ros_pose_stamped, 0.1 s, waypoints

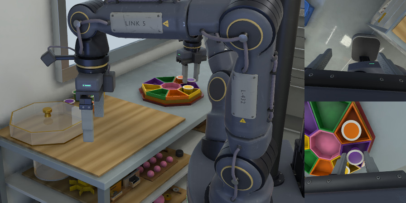R 174 -655 59, 0 1 -100, -83 -56 0, 40. L 386 198 265, 0 0 -100, 0 -100 0, 110. Base. Camera 202 1103 705, 6 -92 -39, -100 -7 2
right_pose: {position: {x: 0.1739, y: -0.6554, z: 0.0593}, orientation: {x: -0.882, y: 0.471, z: 0.002, w: 0.003}}
right_gripper: {position: 0.0396}
left_pose: {position: {x: 0.3856, y: 0.1982, z: 0.2651}, orientation: {x: -1.000, y: 0.000, z: 0.001, w: 0.001}}
left_gripper: {position: 0.1100}
base: {forward: 0.0000, left: 0.0000, turn_left: 0.000}

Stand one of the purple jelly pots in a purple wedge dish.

right_pose: {position: {x: 0.1742, y: -0.6556, z: 0.0543}, orientation: {x: -0.882, y: 0.471, z: 0.002, w: 0.003}}
right_gripper: {position: 0.0357}
left_pose: {position: {x: 0.3856, y: 0.1979, z: 0.2651}, orientation: {x: -1.000, y: 0.000, z: 0.000, w: 0.000}}
base: {forward: 0.0002, left: 0.0000, turn_left: 0.000}
